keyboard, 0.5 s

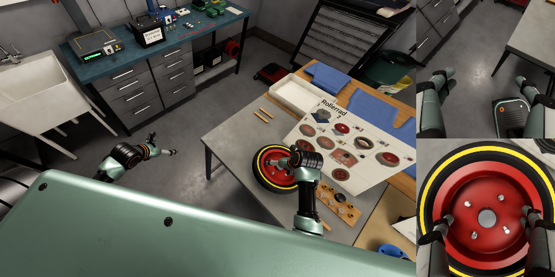R 348 711 268, 5 96 27, 97 1 -22, 121, tips 0 -67 147, 12 71 147, -12 71 147. L -211 646 343, 25 79 56, 92 0 -40, 107, tips 0 63 145, 12 -61 147, -12 -62 147. Base. Camera 797, 0 86 51, 100 0 0

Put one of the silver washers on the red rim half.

R> r18 w1 x34 thumb 0 16 2 index 0 -21 1 middle 0 -21 1 L> x1
